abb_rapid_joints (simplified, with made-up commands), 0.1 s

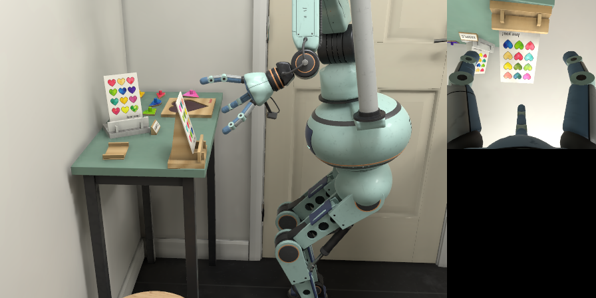R joints -70 21 138 -108 65 94, 300 336 157, 89 10 -45, 10 91 40, 142, tips 0 -82 147, 71 41 147, -71 41 147. Torso joints 220. Camera 124 1626 586, 12 -91 -39, -99 -12 -1
MoveAbsJ [-70.5,21.0,137.9,-108.0,65.1,94.2], v10, fine, tool0;
g_MoveTo 142.1;
Set_thumb [0.0,-82.4,146.7];
Set_index [70.8,41.1,146.8];
Set_middle [-71.1,40.9,147.0];
Set_torso [220.2];

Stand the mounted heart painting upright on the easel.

Stop;
